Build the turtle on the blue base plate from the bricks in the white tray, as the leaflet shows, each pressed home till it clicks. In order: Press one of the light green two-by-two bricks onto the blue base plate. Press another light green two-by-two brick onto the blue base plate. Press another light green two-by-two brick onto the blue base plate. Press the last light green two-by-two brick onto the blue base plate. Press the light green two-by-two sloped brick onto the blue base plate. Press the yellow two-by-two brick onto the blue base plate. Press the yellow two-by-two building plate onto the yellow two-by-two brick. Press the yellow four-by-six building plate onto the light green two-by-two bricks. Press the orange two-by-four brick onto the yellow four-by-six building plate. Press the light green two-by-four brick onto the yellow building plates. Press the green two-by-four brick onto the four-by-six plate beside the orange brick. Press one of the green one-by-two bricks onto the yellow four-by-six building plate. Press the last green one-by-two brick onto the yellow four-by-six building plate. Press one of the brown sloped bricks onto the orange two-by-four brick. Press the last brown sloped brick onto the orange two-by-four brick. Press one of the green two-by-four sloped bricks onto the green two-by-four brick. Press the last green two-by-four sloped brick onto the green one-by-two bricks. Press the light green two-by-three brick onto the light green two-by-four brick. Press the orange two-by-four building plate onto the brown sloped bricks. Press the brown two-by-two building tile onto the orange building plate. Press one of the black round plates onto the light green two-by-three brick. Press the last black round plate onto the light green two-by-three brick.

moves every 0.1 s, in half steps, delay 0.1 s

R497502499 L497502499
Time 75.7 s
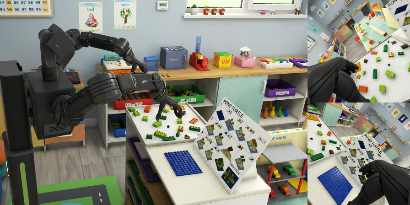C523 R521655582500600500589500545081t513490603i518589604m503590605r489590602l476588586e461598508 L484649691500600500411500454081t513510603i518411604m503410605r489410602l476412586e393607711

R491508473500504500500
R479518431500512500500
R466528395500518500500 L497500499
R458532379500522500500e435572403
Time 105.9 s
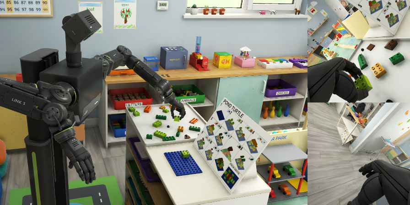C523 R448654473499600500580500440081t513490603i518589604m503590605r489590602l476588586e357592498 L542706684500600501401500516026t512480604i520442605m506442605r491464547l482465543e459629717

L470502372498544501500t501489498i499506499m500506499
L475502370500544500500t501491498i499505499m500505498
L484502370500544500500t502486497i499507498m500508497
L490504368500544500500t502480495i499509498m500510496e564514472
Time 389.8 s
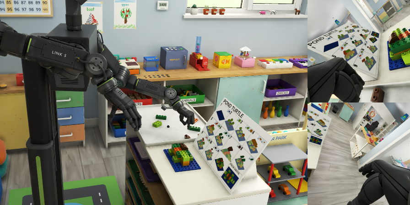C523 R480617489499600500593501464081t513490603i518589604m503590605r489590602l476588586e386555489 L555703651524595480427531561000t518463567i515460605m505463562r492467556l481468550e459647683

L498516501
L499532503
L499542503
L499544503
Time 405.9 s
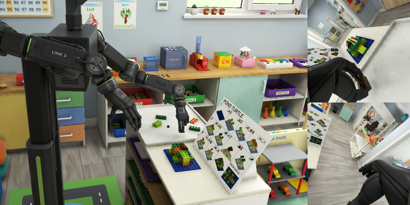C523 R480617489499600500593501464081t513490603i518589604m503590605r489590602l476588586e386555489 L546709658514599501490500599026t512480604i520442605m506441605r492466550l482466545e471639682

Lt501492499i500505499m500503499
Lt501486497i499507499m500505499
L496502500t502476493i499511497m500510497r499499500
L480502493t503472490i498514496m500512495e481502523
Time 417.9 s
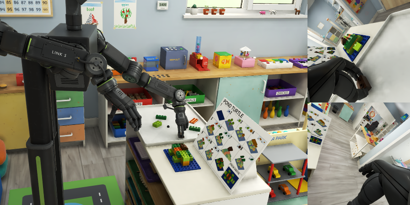C523 R480617489499600500593501464081t513490603i518589604m503590605r489590602l476588586e386555489 L546716657513599500490501600026t513479604i520441605m505441605r492464547l482465542e477637674

Lt501483495i499509498m500509497
Lt501485496i499508499m500508498
Lt501489497i500506499m500506498
Lt500496500i500502500m500502500
Lt500501500i500499500m500499500
Lm500499500
Lt500501500i500498500m500498500
Lt500502500i500497500m500498500
Lt500507500i500494500m500495500r500501501l500501501
Lt500509500i500492500m500492500r500502503l501502502
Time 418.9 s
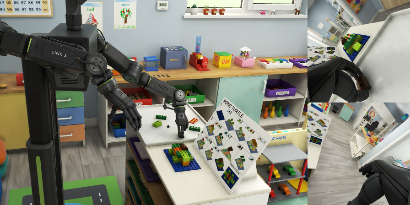C523 R480617489499600500593501464081t513490603i518589604m503590605r489590602l476588586e386555489 L546716657513599500490501600031t513482605i520438606m506438606r492464547l482465542e477637674

Lt500507500i500496500m500495500r500501505l500501504
Lt500503500r500501504l500501503
Ll500501505
Lr500500502
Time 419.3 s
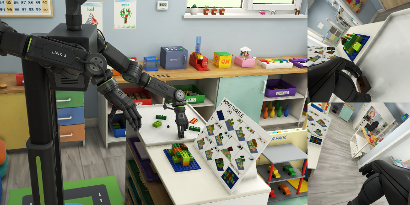C523 R480617489499600500593501464081t513490603i518589604m503590605r489590602l476588586e386555489 L546716657513599500490501600046t513490605i520431606m506432606r492466551l482467546e477637674

Lr500500502
L499500503
L499496503r500500502
L499488503
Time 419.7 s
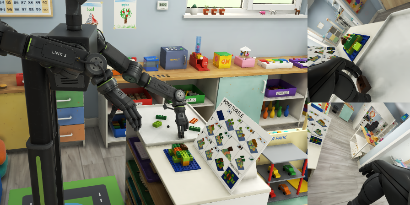C523 R480617489499600500593501464081t513490603i518589604m503590605r489590602l476588586e386555489 L546716657513599500490501600046t513490605i520432606m506432606r492466554l482468549e477638674

L501476502
L503462501
L506452500
L510448503502498499500
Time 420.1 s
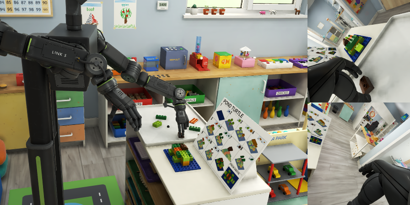C523 R480617489499600500593501464081t513490603i518589604m503590605r489590602l476588586e386555489 L546713658513599501490501600046t513490605i520432606m506432606r492466555l482468550e475638678

L512452502
L507468501
hold
L500496500
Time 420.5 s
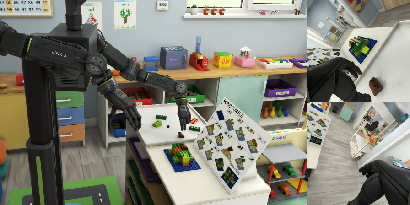C523 R480617489499600500593501464081t513490603i518589604m503590605r489590602l476588586e386555489 L548704658513599502490500599046t513490605i520432606m506432606r492466555l482468550e473637682

hold
hold
hold
L491522499499500498500
L485544500499498498500
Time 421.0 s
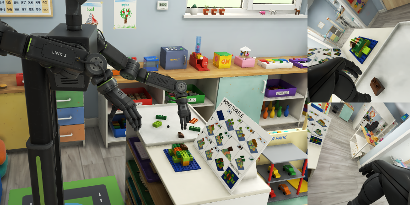C523 R480617489499600500593501464081t513490603i518589604m503590605r489590602l476588586e386555489 L548704658513599502489500599046t513490605i520432606m506432606r492466555l482468550e473637683

L485556500
L491554499
L496548500
L498540501
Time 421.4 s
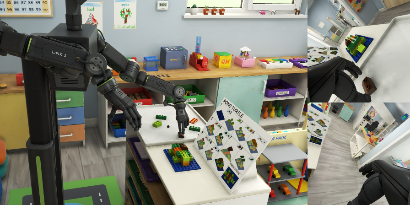C523 R480617489499600500593500464081t513490603i518589604m503590605r489590602l476588586e386555489 L546712657514599501489500599046t513490605i520432606m506432606r492466555l482468550e473639680

L500524500
hold
hold
L499504503
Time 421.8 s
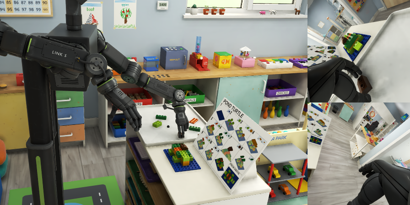C523 R480617489499600500593501464081t513490603i518589604m503590605r489590602l476588586e386555489 L546716657514599501489500599046t513490605i520432606m506432606r492466555l482468550e475639675

hold
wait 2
Lt500494500i500505500m500506500
Lt500489500i500511500m500511500
Lt500494499i500503499m500503499
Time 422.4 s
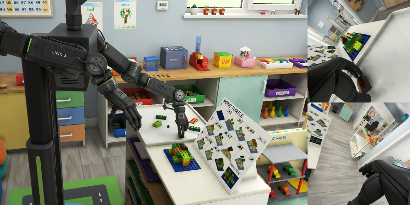C523 R480617489499600500593501464081t513490603i518589604m503590605r489590602l476588586e386555489 L546716657514599501489500599044t513489605i520433606m506433606r492466555l482468550e476639675

Lt501480496i499510498m499510497r500500498l500499499
Lt500498500i500504500m500504500r500500501l500500501
Lt500497500i500503500m500503500r500500501l500500501
Lt501481494i499511497m500510496r500500499l501500499
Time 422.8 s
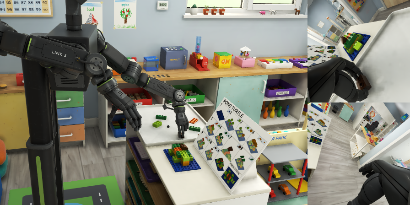C523 R480617489499600500593501464081t513490603i518589604m503590605r489590602l476588586e386555489 L546716657514599501489500599028t513480604i520440605m505440605r492466554l482467549e476639675

Lt504464484i498517494m499516492
L500494500t504462482i498518494m499517492r500500497
L500484500t505461481i498521493m499519492l501500498
L499468503t504463482r500500498
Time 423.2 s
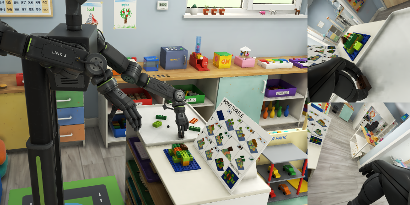C523 R480617489499600500593501464081t513490603i518589604m503590605r489590602l476588586e386555489 L546716657514599501489500599025t513479604i520441605m505441605r492466553l482467548e475639675

L499454503t504467485i497518494m499517493r500500498l500500498
L499454503t503473490i497514496m499514495r500500498l500500498
L498468501t503479493i498511497m499511497r500500498l500500498
Lt502482495i499510498m500509498r500500498
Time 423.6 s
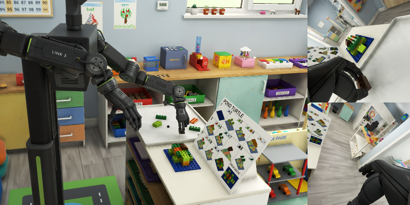C523 R480617489499600500593501464081t513490603i518589604m503590605r489590602l476588586e386555489 L546710657514599502489500599025t513479604i520441605m505441605r492466551l483467546e472639681

L498498501t502485496i499509498m500508498r500500498l500499498
Lt501487497i499508499m500507498r500499498
Lt501488497i499506498m500506498
L496502500t501485496i499507498m500507497l500499499
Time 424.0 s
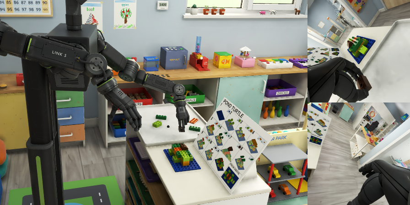C523 R480617489499600500593501464081t513490603i518589604m503590605r489590602l476588586e386555489 L546708657514599502489500599027t513480604i520441605m505441605r492466549l482466544e471639682

L477502496t502479494i499510498m500510497r499499499e478504526
L455502490t503472490i498514496m499513495
L427502484t503466486i498517495m499516494
L403502479t503468487r500499499
